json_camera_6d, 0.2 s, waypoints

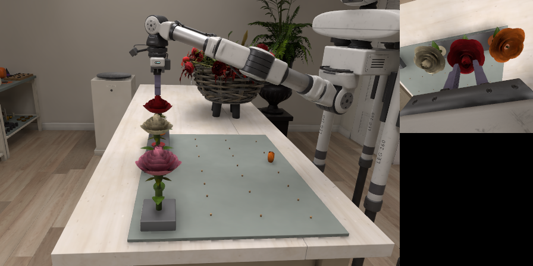R -153 -154 1107, -4 94 34, -13 -34 93, 31. Base. Camera 1381, 4 -94 -33
{"arm": {"position": [-0.153, -0.154, 1.107], "rotation": [-0.990, 0.008, -0.140, -0.135, -0.338, 0.932], "gripper": 0.031}, "base": [0.000, 0.000, 0.000]}

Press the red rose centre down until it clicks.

{"arm": {"position": [-0.154, -0.143, 1.111], "rotation": [-0.990, 0.007, -0.141, -0.135, -0.339, 0.931], "gripper": 0.031}, "base": [0.000, 0.000, 0.000]}
